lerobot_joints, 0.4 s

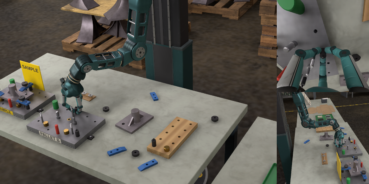R joints 22 4 98 -19 -66 -151, 425 -174 44, 0 0 -100, -66 75 0, 13, tips 0 -14 152, 13 7 151, -14 8 152. Torso joints 811. Base. Camera 1520 1020 1080, -68 -51 -52, -56 82 -8
{"j1.pos": 21.9, "j2.pos": 4.0, "j3.pos": 97.5, "j4.pos": -18.5, "j5.pos": -65.8, "j6.pos": -151.2, "grip.pos": 9, "thumb_x.pos": 0.0, "thumb_y.pos": -13.8, "thumb_z.pos": 151.5, "index_x.pos": 12.9, "index_y.pos": 7.5, "index_z.pos": 151.5, "middle_x.pos": -13.5, "middle_y.pos": 7.8, "middle_z.pos": 152.3, "t1.pos": 811.2, "forward.pos": 0.0, "left.pos": 0.0, "turn_left.pos": 0.0}

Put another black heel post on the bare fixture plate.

{"j1.pos": 21.9, "j2.pos": 4.0, "j3.pos": 97.5, "j4.pos": -18.5, "j5.pos": -65.9, "j6.pos": -151.2, "grip.pos": 14, "thumb_x.pos": 0.0, "thumb_y.pos": -18.5, "thumb_z.pos": 151.9, "index_x.pos": 16.3, "index_y.pos": 9.2, "index_z.pos": 152.0, "middle_x.pos": -16.7, "middle_y.pos": 9.5, "middle_z.pos": 151.9, "t1.pos": 811.2, "forward.pos": 0.0, "left.pos": 0.0, "turn_left.pos": 0.0}
